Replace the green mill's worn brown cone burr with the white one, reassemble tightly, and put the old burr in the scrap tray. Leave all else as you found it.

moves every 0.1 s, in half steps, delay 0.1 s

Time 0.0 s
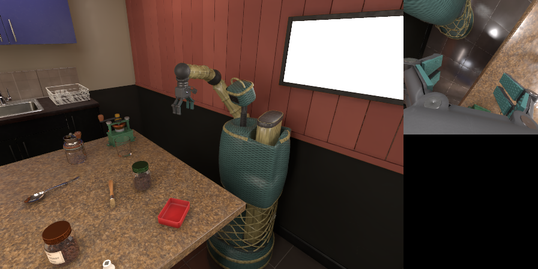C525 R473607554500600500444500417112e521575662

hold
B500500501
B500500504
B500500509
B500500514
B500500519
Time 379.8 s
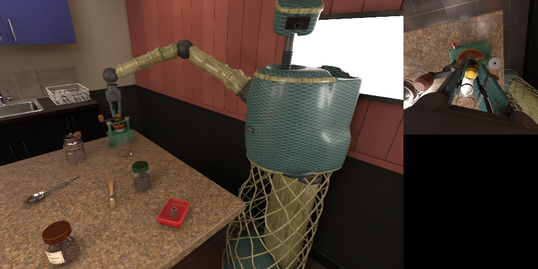C525 R366615572500600500600500504024e472523617

R502498499500610500500
R502498499500610500500e502466467
R502498499500596500500
R502498499500554500500
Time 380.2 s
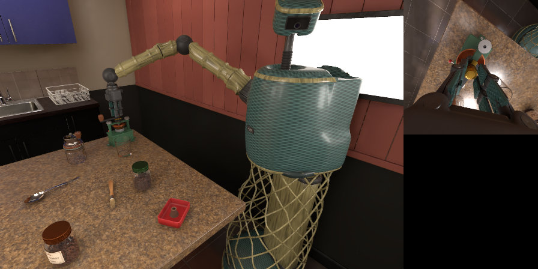C525 R366615572500600500574500433024e472516611

R503498500500518500500
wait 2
R502498499500500500510
R503498497500500500508
R503498497500490500500
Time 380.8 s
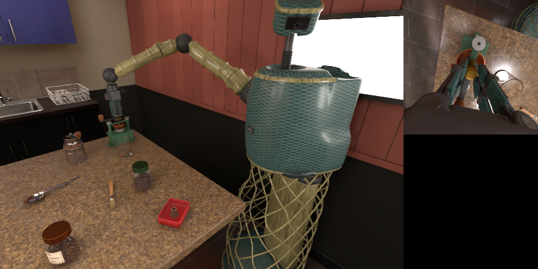C525 R366615572500600500568500426024e473515610

R502498499500472500500
R502498499500438500500
R502498499500408500500
R502498499500394500500
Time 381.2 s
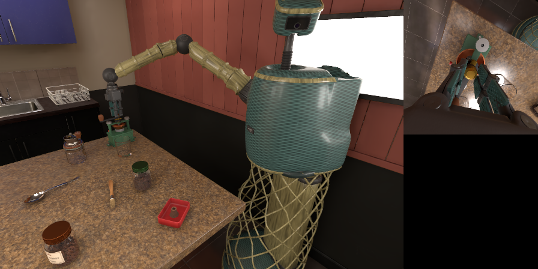C525 R366615572500600500588500452032e472519614

R502498499500392500500
R502500499500392500500
R502500499500392500500
R502498499500390500500
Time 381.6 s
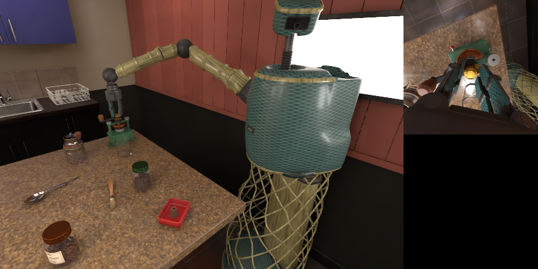C525 R366615572500600500595500530032e472526619

R502500499500390500500
R500500500498392501500
R502500499498396501500
R502498499501398502500
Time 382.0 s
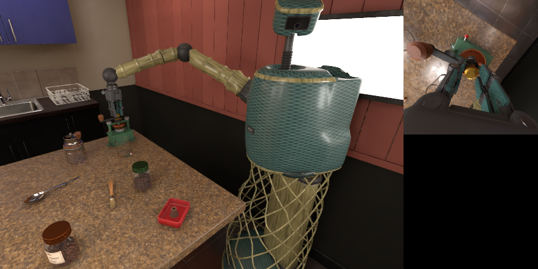C525 R366615572500600500544500590032e472531623

R500496497501396502500
R500498497500396500500
R502500499500396500500
R502500499500396500500
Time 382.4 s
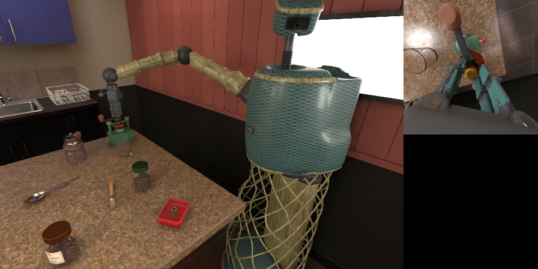C525 R366615572500600500469500595032e472535626

R502500499500396500500
R502498499500396500500
R502498499500396500500
R503500497500418500468
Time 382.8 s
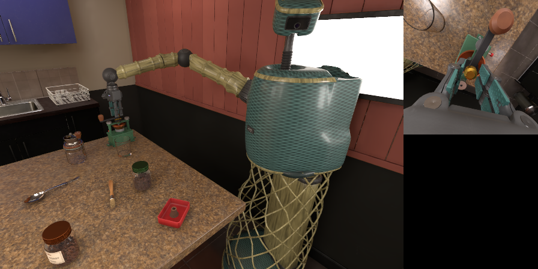C525 R366615572500600500411500545032e472539628

R502500499500458500500
R500498497500494500500
R502498499500516500500
R502498499500542500500
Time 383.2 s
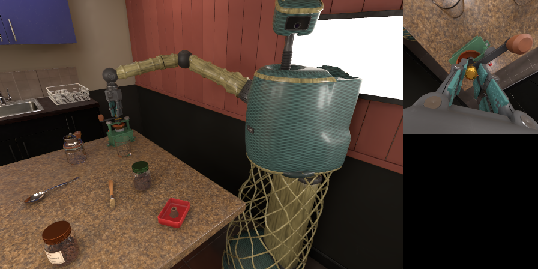C525 R366615572500600500402500522024e471540628

R502498499500576500500
R502498499500596500500
R502498499500602500500
R502498499500604500500
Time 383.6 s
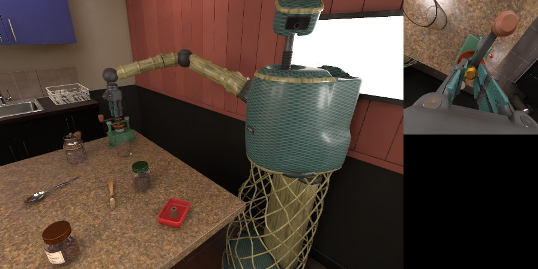C525 R366615572500600500429500571024e472537627

R502498499500606500500
R502498499500604500500
R502498499500604500500e500474484
R502498499499604498500
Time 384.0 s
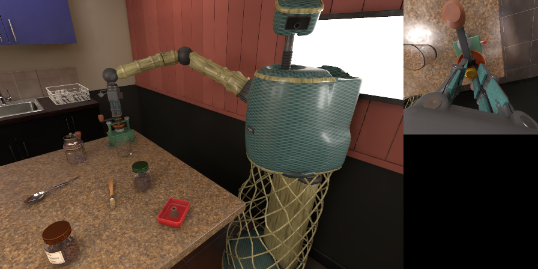C525 R366615572500600500499500600024e472532624

R502498499499606498500
R502498499499606498500
R502498499499608498500
R502498499500610500500
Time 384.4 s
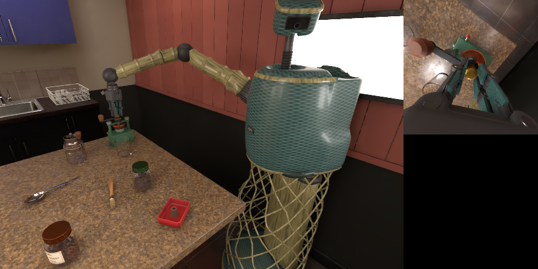C525 R366615572500600500569500572024e472527621

R502498499500610500500
R502498499500612500500
R502498499500612500500
R502498499500612500500
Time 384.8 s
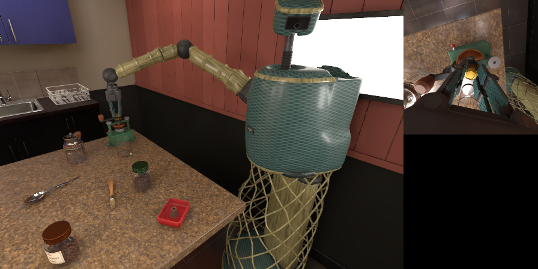C525 R366615572500600500600500499024e472522616

R502498499500614500500
R502498499500606500500
R502496499500568500500
R502496499500528500500
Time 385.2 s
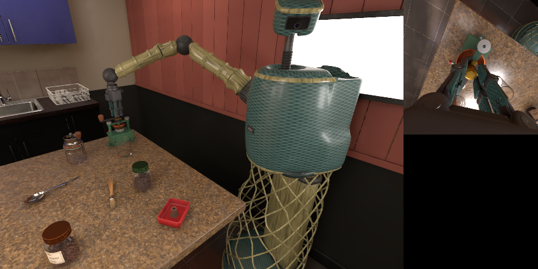C525 R366615572500600500573500432024e473517611

R502496499500510500500
hold
R502496499500508500513
hold
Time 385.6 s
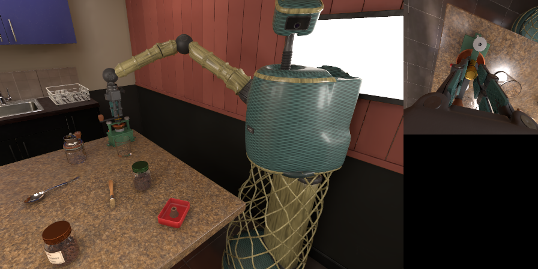C525 R366615572500600500571500429024e472516611

hold
R502498499
R500496497500500500500
R500482497500492500500
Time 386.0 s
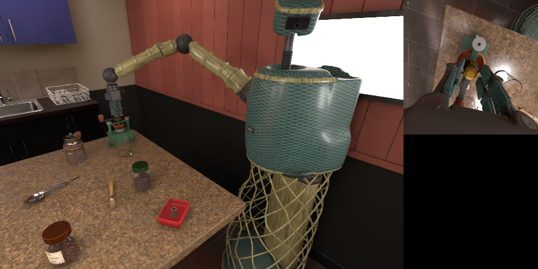C525 R366615572500600500569500428037e472516611

R502462499500484500500
R504444499500476500500
R504436499500472500533
R502436499500470500500
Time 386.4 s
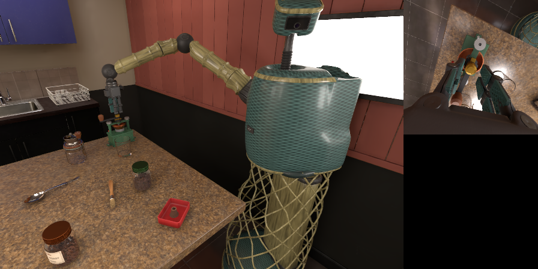C525 R366606572500600500578500438037e475514612

R500444497500472500500
R500456497500478500500
R502466499500486500500
R502480499500492500500
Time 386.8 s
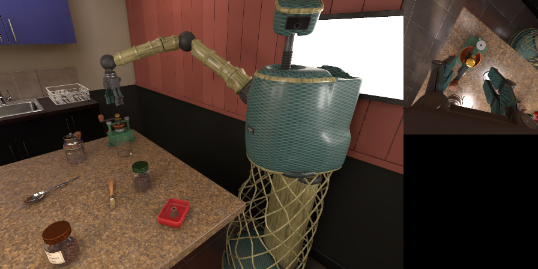C525 R366595572500600500588500453070e477512613

hold
hold
hold
hold
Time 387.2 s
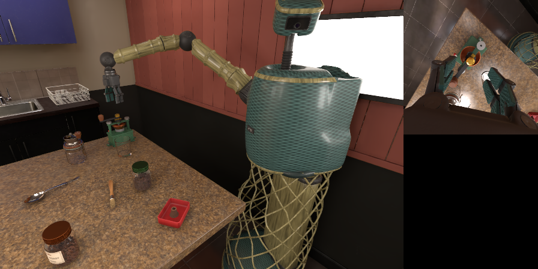C525 R366594572500600500589500455070e477512613

hold
hold
hold
hold
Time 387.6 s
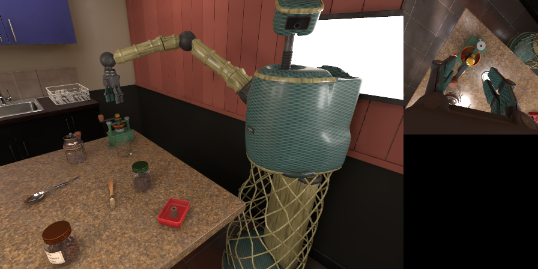C525 R366594572500600500589500455070e477512613

hold
hold
hold
hold
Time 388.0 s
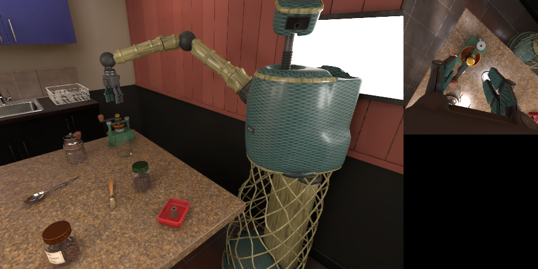C525 R366594572500600500589500455070e477512613

done
